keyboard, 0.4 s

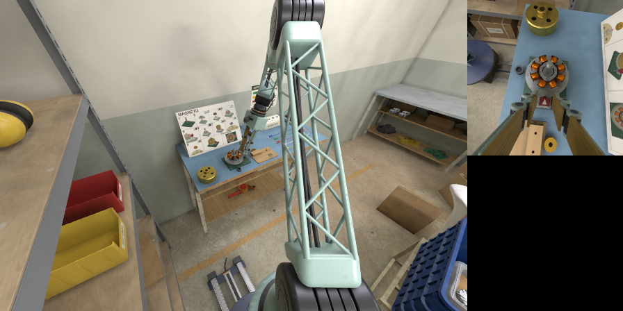R 66 666 866, -30 94 -17, -48 0 88, 35. Base. Camera 744, 0 64 77, 100 0 0

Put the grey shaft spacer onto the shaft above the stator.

> a5 r34 s23 i1 e16 j4 z9
